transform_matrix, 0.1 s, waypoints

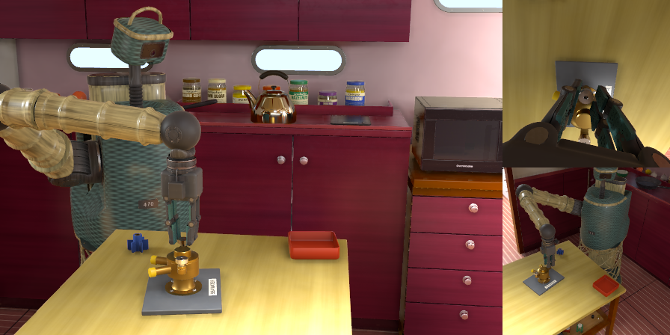R 784 -25 117, 0 0 -100, 50 87 0, 26. Base. Camera 2112 -328 610, -92 32 -24, 33 94 0
matrix: -0.866 0.499 0.001 0.784 0.499 0.866 0.002 -0.025 0.000 0.003 -1.000 0.117; gripper: 0.026
base: 0.000 0.000 0.000

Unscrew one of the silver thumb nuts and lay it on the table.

matrix: -0.544 0.839 0.002 0.784 0.839 0.544 0.002 -0.025 0.000 0.003 -1.000 0.117
